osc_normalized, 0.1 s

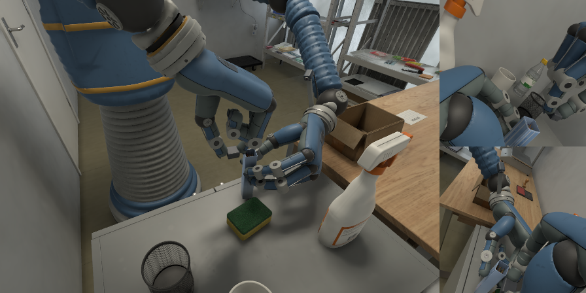R 799 117 190, 0 0 -100, 28 96 0, 8, tips 27 51 197, 30 98 198, 11 72 102, -19 69 90. L 797 178 101, -27 -89 -37, -96 29 0, 27, tips 27 -47 198, 42 -99 200, 11 -101 199, -18 -64 106. Camera 1137 -79 497, -71 34 -62, 44 90 -1

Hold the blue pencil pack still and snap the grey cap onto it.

[-0.010, 0.068, -0.026, 0.000, 0.000, 0.000, 1.00, 0.000, 0.000, 0.000, 0.000, 0.000, 0.000, 0.000, 0.000, 0.000, 0.000, 0.000, 0.000, 0.000, 0.000, 0.000, 0.000, 0.000, 0.000, 0.66, -0.001, -0.018, -0.003, 0.000, 0.000, 0.000, 0.000, 0.000, 0.000, 0.000, 0.000, 0.000]
